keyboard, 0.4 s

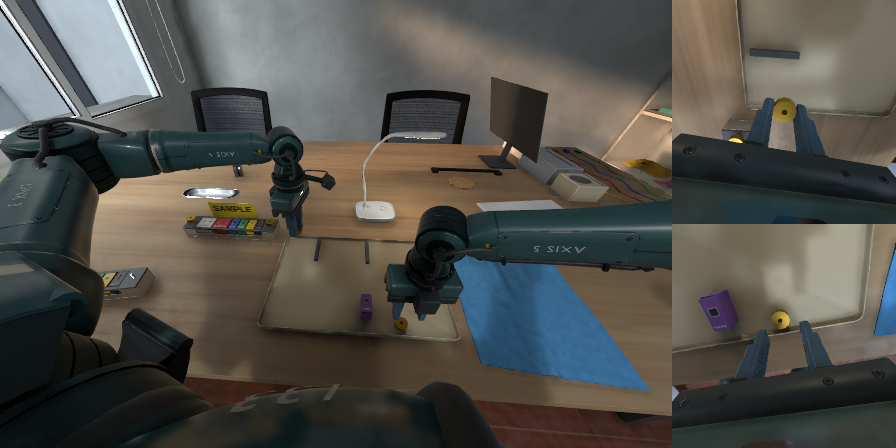R 142 412 223, 0 100 1, 100 0 -3, 38. L -101 371 426, -1 100 0, -23 0 -97, 25. Base. Head 24 40. Camera 1227, 0 64 77, 100 0 0

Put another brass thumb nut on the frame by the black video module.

R> a4 f35 w3 L> x25
